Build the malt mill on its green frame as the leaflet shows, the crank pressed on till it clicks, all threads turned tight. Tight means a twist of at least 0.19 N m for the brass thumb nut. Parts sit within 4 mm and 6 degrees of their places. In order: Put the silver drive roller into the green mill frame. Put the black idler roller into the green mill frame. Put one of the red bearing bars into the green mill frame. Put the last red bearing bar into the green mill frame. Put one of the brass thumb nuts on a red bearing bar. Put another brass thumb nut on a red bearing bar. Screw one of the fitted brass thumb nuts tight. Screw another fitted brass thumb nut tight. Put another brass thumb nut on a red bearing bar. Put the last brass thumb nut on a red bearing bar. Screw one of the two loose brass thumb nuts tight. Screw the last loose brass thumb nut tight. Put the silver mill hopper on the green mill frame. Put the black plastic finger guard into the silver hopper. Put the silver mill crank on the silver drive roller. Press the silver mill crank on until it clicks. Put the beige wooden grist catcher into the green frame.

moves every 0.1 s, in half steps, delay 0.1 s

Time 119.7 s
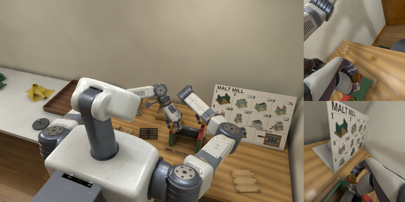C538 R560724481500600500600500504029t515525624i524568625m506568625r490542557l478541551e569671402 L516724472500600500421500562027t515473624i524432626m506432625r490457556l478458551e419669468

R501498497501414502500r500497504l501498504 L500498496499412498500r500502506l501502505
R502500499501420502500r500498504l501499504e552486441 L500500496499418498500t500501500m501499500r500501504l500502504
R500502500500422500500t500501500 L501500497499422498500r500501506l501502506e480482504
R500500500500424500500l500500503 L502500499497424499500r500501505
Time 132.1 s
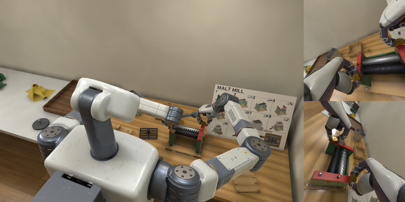C538 R560724480500600499431501572016t513531624i523562625m506563625r490541559l479540554e583671384 L515724471500600500508500400015t519468624i525437625m505439625r490460559l479460553e437661465

R501500502502522499500 L500500500500522500500t498469486m500514493l500499498
R501500502501514502500 L502498499500514500500r499499499
R501500502501512502500r500501499l500501499 L503500501500512500500
R501500502500510500500 L503500501499512498500
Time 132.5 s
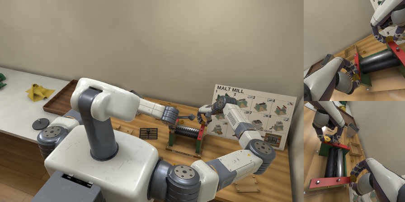C538 R560724480500600500442500581016t513531624i523562625m506563625r490541557l478541552e584671381 L515724471499600500493500400015t519468624i525437625m506439625r490459557l478459551e434660466

R500500500500510500500 L502498499499510498500t497469486r500499499
R501500502500510500500t508532486r499501499 L502498499500510500500
R501500502500512500500 L502500499500510500500t496469486r500498499
R501500502500512500500 L502500499500512500500
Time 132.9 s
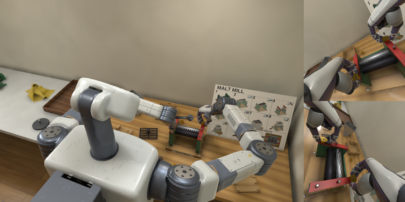C538 R560724480500600500448500585016t513531624i523562625m506563625r490542556l478541551e585670380 L515724471499600500486500401015t519468624i525437625m506439625r490458556l478459551e432660467

R501500502500510500500 L502498499500512500500
R501500502500510500500t509533486 L502498499500512500500t496470486
R501500502500512500500e504490495 L502500499500510500500
R500500500500512500500 L500500500500510500500
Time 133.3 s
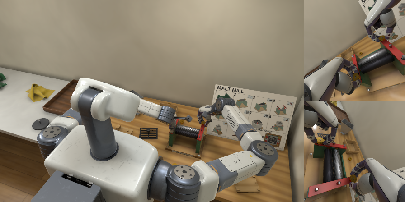C538 R560724480500600500454500589016t513531624i523562625m506563625r490543556l478541551e585669379 L515724471500600500478500402015t519468624i525437625m506439625r490457556l478459551e431660468

R500500500500510500500 L500498500500512500500t495470487
R501500502500510500500t510533485 L502498499500512500500
R501500502500512500500 L502498499499510498500
R500500500500512500500 L500500500499510498500
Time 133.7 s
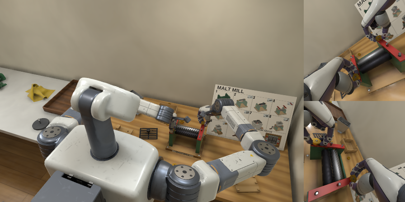C538 R560724480500600500460500592016t513531624i523562625m506563625r490543556l478541551e586669379 L515724471500600501472500404015t518468624i525437625m505438625r490457556l478459551e429659468

R500500500500512500500 L500500500500512500500
R501500502500512500500 L500498500500512500500
R501500502500512500500 L502498499500512500500
R500500500500510500500 L502498499500512500500t494470487m500514494
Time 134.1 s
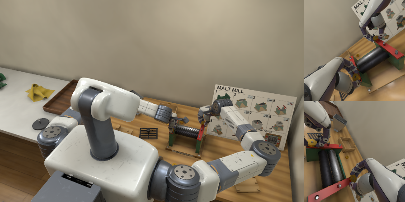C538 R560724480499600500468500595016t513531624i524562625m506563625r490543556l478541551e586668378 L515724471500600500465500406015t518468624i525437625m506438625r490457556l478459551e427659469

R500500500500510500500t511533485 L502500499500512500500
R500500500500498500500 L500500500500496500500
L500500500500492500500
hold
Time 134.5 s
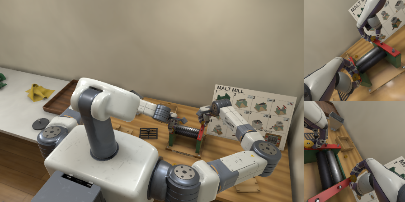C538 R560724480500600500469500595016t514531624i524562625m506563625r490543556l478541551e586668378 L515724471500600500464500407016t516468624i525437625m506438625r490457556l478459551e427660469

hold
hold
Rt507521493i498490497m499490496 L500500500500514500500
Rt501504499i500498499m500498499 L500500500500526500500
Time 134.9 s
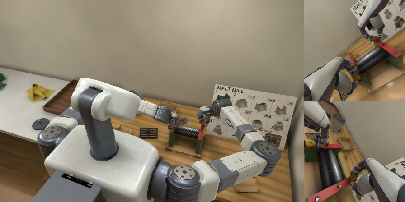C538 R560724480500600500469500595017t514531624i524562625m506563625r490543556l478541551e586668378 L515724471500600500461500408016t515468624i525437625m506438625r490457556l478459551e426659469

Rt500498500i500502500m500502500 L500498500500530500500
Rt500497500i500504500m500504500 L500498500500530500500
Rt501493500i500507500m500506500r500499501l500499501 L500500500500524500500
Rt502494500i500506500m500506500r501497503l500499504 L500500500500492500500
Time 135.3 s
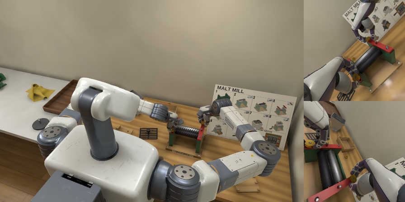C538 R560724480500600500469500595025t513527624i524567625m506567625r490542556l478541551e586668378 L515724471500600500444500417016t515468624i525437625m505438625r490457556l478459551e422659470

Rt502496500i500503500m500502500r500498506l500499503
Rt501500500r500500505l501498503 L502500499
Ri500499500r500500503l501499504
Rr500500502l501499504
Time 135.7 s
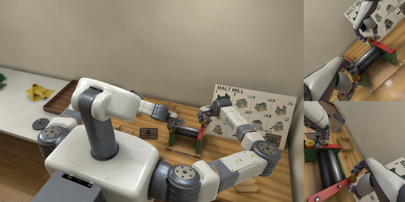C538 R560724480500600500469500595031t515524624i524570625m506569625r490541562l478539556e586668378 L515724471500600501451500413016t514468624i525437625m506438625r490457556l478459551e424660469

Rr500500502l501500503 Lt499480493i497511497m500510496
Rr500500502 Lt500495499i499503499m500502499
Rr500500502l500500501 Lt500501500i500499500m500499500
Rr500500502 Lt500503500i501497500m500497500
Lt499506500i500494500m500493500r500501501l500500501
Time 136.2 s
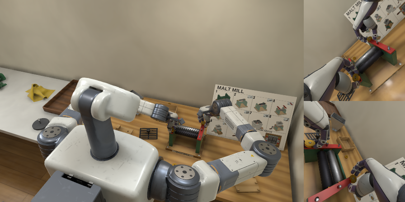C538 R560724480500600500469500595030t515524624i524569625m506569625r490540565l479539559e586668378 L515724471500600500451500413019t515470624i525436625m505436626r490457556l478459551e424660469

Lt500506500i500493500m501493500r500502503l500500503
Li499497500m501496500r500503505l500501503
Lt501501500r500502506l501502505
Lm500501500r500501504l500501503
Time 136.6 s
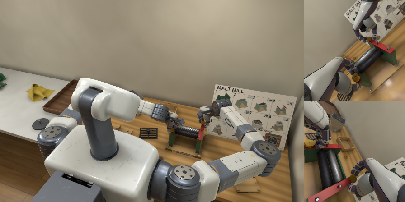C538 R560724480500600500469500595030t515524624i524569625m506569625r490540566l478539559e586668378 L515724471500600500450500413031t514476624i524430625m506430626r490459560l478459554e424660469

Ll500500503
R500500500500498500500 L500500500500498500500r500500502l500500502
R500498500500490500500 L500498500500492500500r500500502
R501498502500478500500 L500498500500480500500r500500502
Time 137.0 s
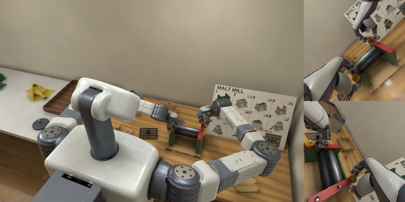C538 R560724480500600500468500595030t515524624i524569625m506569625r490540566l478539559e586668378 L515724471500600500451500413030t515476624i524431625m506431626r490460564l478460558e424660469

R501498502500462500500 L500498500500462500500r500500502l501500501e530506492
R500500500500454500500 L502500499500454500500
R503500501500462500500 L502498499500462500500
R500500500500476500500 L502500499500476500500l500501501
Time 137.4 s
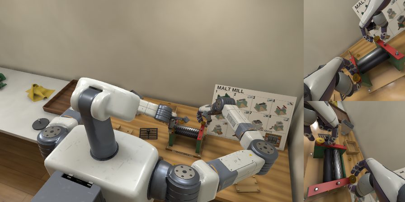C538 R560724481500600500445500583030t515524624i524569625m506569625r490540566l478539559e584670382 L516724471500600500475500403030t515476624i524431625m506431626r490460566l479460559e430661467

R500498500500488500500 L501498502500488500500
hold
hold
L500500500
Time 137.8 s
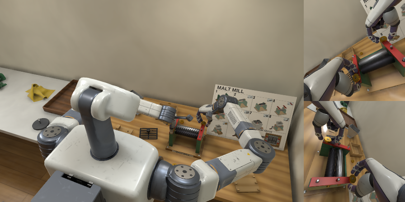C538 R560724481500600500438500579030t515524624i524569625m506569625r490540566l478539559e583670382 L516724471500600500483500401030t515476624i524431625m506431626r490460566l479461560e432662467

Rt500505500i500496500m500496500 Lt500495500i500504500m500506499
L500502500
R500502500i500496500m500495500 Li500504500m500505500
R500502500500502500500t500504500i500496500m500495500 Lt500496500i500504500m500499500
Rt500499500i500496500 L500502500500502500500t500501500i500504500
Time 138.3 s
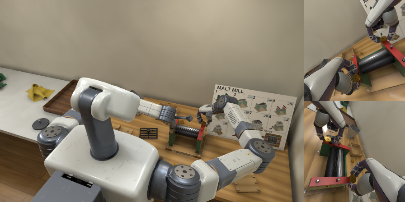C538 R560724481500600500439500579021t515528624i524565625m506564625r490540566l478539559e583670382 L516724471500600500483500401021t515471624i524435625m506435626r490460566l479461560e432662467

Ri500498500m500501500 Lt500499500i499500500m500501500
R500500500500504500500t501510497i499496499m500496498r500500499 L500500500500506500500t501487496i499506498m500508498r500500498l500499499e495492503
R500500500500516500500t502523493i498490497m499490496r500500497l501501498 L499500498500516500500t502478493i498509497m500512496r500500497l501500497e487492505
R500500500500526500500t503528489i498487495m499487494 L499500498500524500500i499510497l501500497
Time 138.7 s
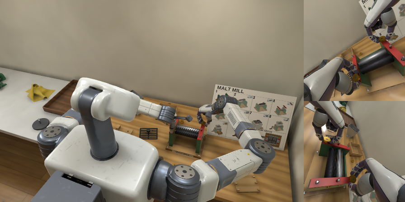C538 R560724481500600500443500582018t515530624i524563625m506563625r490540565l479539559e584670382 L516724471500600500477500403018t515470624i524436625m506436625r490460564l479461558e430661467

R500500500500530500500t502523492i498489496m500490496r500500497l501500497 L500500500500530500500t502478492i498510496m499511495r500500497l501499497
R500500500502530499500i498489496m500489496r500500497l500500498 L498500501500532500500r500500497l501500497
R501498502502530499500l500500498 L500498500500532500500t500479493i498510497l500500498
R501500502500532500500t505525491i498488496m499488495r500500497l500500498 L500498500500530500500i499511497r500500497l500500498e476488506
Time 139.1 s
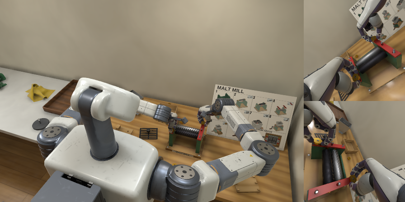C538 R560724480500600500461500592017t512531624i524562625m506563625r490540561l479540556e586669379 L515724471500600500457500410017t517468624i523436625m505437625r490460561l479461555e425660469

R501500502500532500500t507528489i498487495m499486493l501501498 L500498500499530498500
R501500502500532500500t509531487i497486495m499484493r500501497l501501498 L500498500499530498500t499477491i498513496m501511496r500499497l500499498
R503500501500532500500t510532487l500501498e503492498 L500500500500530500500t498474489i498515495m500513495l500499498
R503498501500530500500i497487495r500501498l500500498 L502500499500528500500t497471487i497517494m500513494
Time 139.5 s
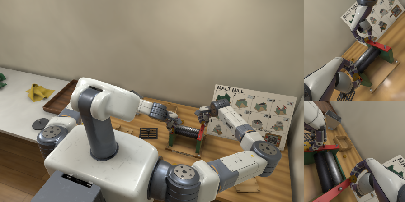C538 R559724480500600500482500598016t509531623i524560624m505563625r490541558l479541553e587668378 L515724471500600500439500421016t519468624i524436625m505438625r490459558l479460553e420659470

R502500499500498500500t513532486m500484492r500501498l500501498 L502500499500498500500r500499499l500499499
Ll500499499
Lt495472488i498517494r499499499
Rt514532486r499501499l500500499
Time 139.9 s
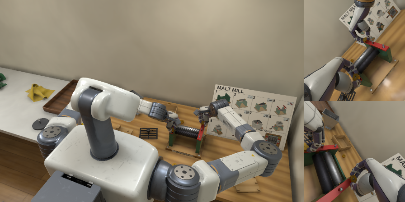C538 R560724480500600500481500598015t510531623i524561625m505563625r490542556l479542551e587667378 L515724471500600500440500420015t519467624i523436625m505438625r490459557l478459551e420659470

hold
Rt513529488i498487495m500485493 L500500500500502500500t495472487r500498499
Rt506514496i499494498m500493497 L500500500500508500500
Rt499500500i500501500m500501500r501499500l500500501 L503500501500516500500
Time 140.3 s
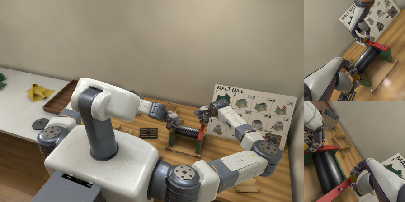C538 R560724480500600500481500598016t510531624i525561625m504563625r490543556l478541551e587667378 L515724471500600500438500421015t519467624i523436625m505438624r490457556l478458551e420659470

Rt499497500i499503500m500503500 L503500501500524500500t494472487
Rt500496500i499504500m500504500 L503498501500530500500
Rt503493500i499507500m501506500r500500503l500500501 L503498501500526500500
Rt505495500i500507500m501504500r500499504l500500503 L502500499500518500500t492472487
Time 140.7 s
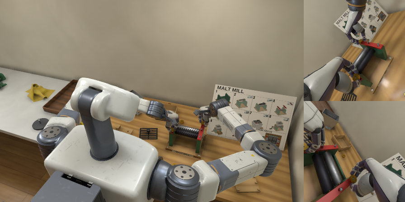C538 R560724480500600500481500598025t510526624i524566625m505568625r491541557l478541552e587667378 L515724471500600500426500433015t519468624i523436625m505439624r490457556l478458551e417658470

Rt504497500i500503500r499499507l501499503 L500500500500494500500
Rt503500500m501500500l501498506
Rr500499503
Rt501501501i500500501r500500502l500499504 Lt492472487
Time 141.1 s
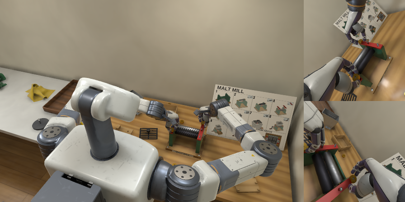C538 R560724480500600500481500598031t514524624i524569625m506570625r490540563l479540557e587667378 L515724471500600500428500430016t518468624i523436625m505438624r490457556l478458551e417659470

Rr500500502
Rr500500502 Lt494484494i499509497m501507497
Lt500498500i500501500m500501500
Rr500500501 Lt501502500i500498500m500498500
Lt500503500i500496500m500496500
Lt499504500i500496500m500495500
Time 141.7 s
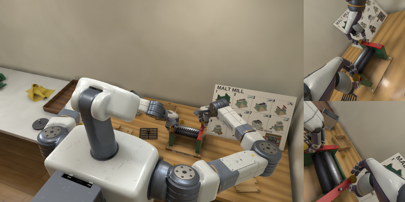C538 R560724480500600500481500598030t515525625i524569626m506570625r490540566l478539559e587667378 L515724471500600500428500431020t518470624i523434625m505437625r490457556l478458551e417659470

hold
Lt500503500i500499500r500501501l500501501
L500500500t499502500m501499500r500501502l500501504
Lt498502500m501498500r500502506l500501503
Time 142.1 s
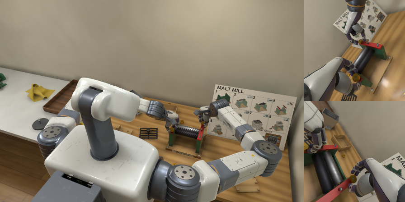C538 R560724480500600500481500598030t515525625i524569626m506570625r490540566l478539559e587667378 L515724471500600500428500431028t517474624i523431625m505433625r490458557l478459552e417659470

Lr500501504l501502505
R500500500500496500500 L500500500500496500500r500501507l501500503
R500498500500488500500 L500500500500488500500r500501505l500499503
R501498502500476500500 L502500499500476500500m501500500r500501503l500500502
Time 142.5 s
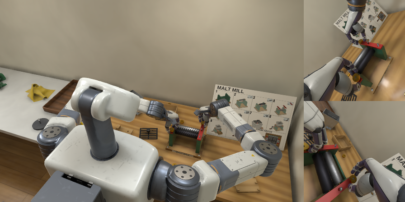C538 R560724480500600500478500598030t515525625i524569626m506570625r490540566l478539559e587667378 L515724471500600500430500428030t516476624i523431625m506431625r490459564l478460557e418659470

R503500501500460500500 L502498499500460500500r500500502l501501502
R503500501500454500500 L502498499500454500500r500500501l501501502e536504494
R501498502500464500500 L502500499500464500500
R500498500500478500500 L500500500500478500500
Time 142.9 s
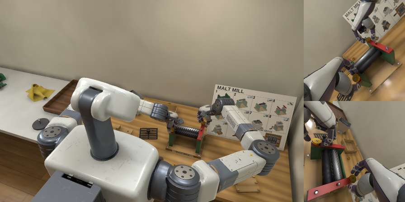C538 R560724481500600500452500588030t515525625i524569626m506570625r490540566l478539559e585669380 L516724471500600500452500412030t516476624i523431625m506431625r490460566l479461559e424660469

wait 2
L500500500
hold
R500502500t500506500i500494500m500495500 Lt499496500i500504500m500504500
R500502500
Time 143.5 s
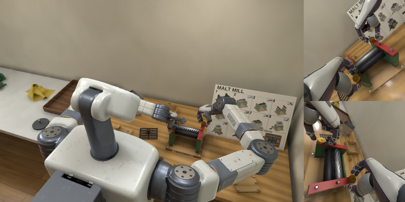C538 R560724481500600500449500586030t515525625i524569626m506570625r490540566l478539559e585669380 L516724471500600500456500410029t516476624i523431625m507431625r490460566l479461560e425661469

R500502500t500506500i500493500m500495500 L500502500i500504500m500504500
Rt500500499i500493500m500495500 L500502500500502500500t500497500i500504500m500504500
R500502500500502500500i500498499m500495500 Lt500497500i500505500m500504500
Rt501507498i499495498m500498499 Lt500497500i500499500m500499500
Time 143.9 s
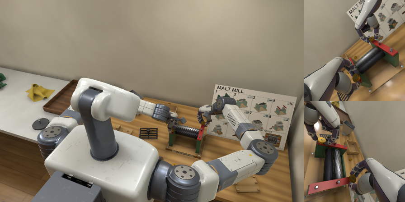C538 R560724481500600500449500586020t515528625i524563627m506564626r490540566l478539559e585669380 L516724471500600500455500410021t515471624i524436626m507435625r490460566l479461560e424661469

R502502499500506500500t502521494i498491496m500494496r500500498l501500498 L500500500500506500500t501491497i499505498m500504498r500500499l500500499
R502500499500518500500t504532489i498485495m499489494r500500497 L499500498500518500500t502478492i498511496m499510495r500500497l500500497
R500500500500528500500t503526491i498487496m499491496l501500497 L500500500500526500500t504469487i498517494m499516493
R500498500500530500500t503524492r500500497 L500500500500530500500r500500497l501500497
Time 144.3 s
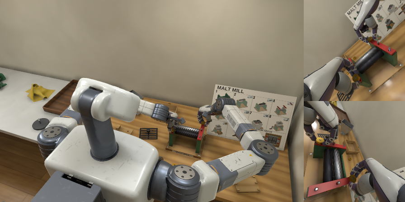C538 R560724480500600500457500590016t514531624i524562625m506563624r490540564l479539558e586669379 L515724471500600500448500414017t515469623i524437625m506436624r490460564l479461558e422661469

R500500500500530500500r500500497l501500498 L500500500500532500500t503471488r500500497l501499498
R501500502500530500500t504525491i497486495m500490496r500500497l500500498e504486495 L500500500500532500500i497516494r500500497l501499498e480488504
R501500502502530499500r500500497l500500498 L502500499500530500500t500471487r500500497l500500498
R501500502502532499500t505529488i497485494m500488495l500500498 L502500499500530500500r500500497l500500498
